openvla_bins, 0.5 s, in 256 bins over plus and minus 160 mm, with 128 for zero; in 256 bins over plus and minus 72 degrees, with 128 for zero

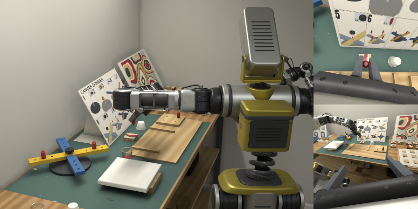R 522 -99 1989, -94 32 10, -6 -45 89, 110. L -116 68 1967, -54 63 56, 48 -31 82, 16. Base. Camera 877, 1 -94 -35

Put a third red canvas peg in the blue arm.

128 128 128 128 128 128 255 75 154 47 128 98 116 1 128 128 128
